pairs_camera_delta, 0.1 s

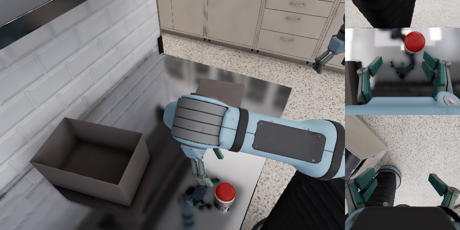R 690 -206 1042, 8 67 74, 96 -24 12, 120. L 130 172 757, 49 75 45, -51 66 -55, 96. Camera 1690, -7 -67 -74

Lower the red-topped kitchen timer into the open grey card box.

R: position x=+0 y=+0 z=+0 | L: position x=+2 y=+3 z=-3 rotation rx=+0.3 ry=+2.4 rz=+2.6
